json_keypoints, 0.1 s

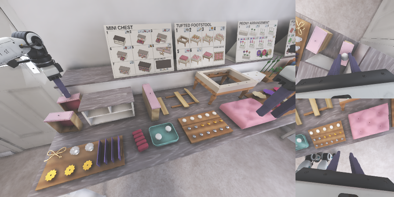R 385 -441 213, 1 0 -100, -15 -99 0, 38. L 576 452 145, 0 0 -100, 66 75 0, 30. Base. Head 0 42. Camera 153 0 491, 74 0 -67, 0 -100 0
{"right": {"points": [384.1, -440.7, 332.9, 389.3, -412.0, 212.8, 380.6, -469.8, 212.9]}, "left": {"points": [575.8, 452.2, 264.9, 592.3, 471.2, 144.9, 559.4, 433.8, 144.8]}, "base": [0.0, 0.0, 0.000], "head": [0.002, 0.734]}

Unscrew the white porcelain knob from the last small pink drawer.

{"right": {"points": [384.7, -440.2, 333.0, 389.8, -411.7, 212.9, 381.2, -469.2, 213.0]}, "left": {"points": [574.8, 453.0, 259.9, 578.8, 463.2, 139.9, 572.7, 443.7, 139.8]}, "base": [0.0, 0.1, 0.000]}
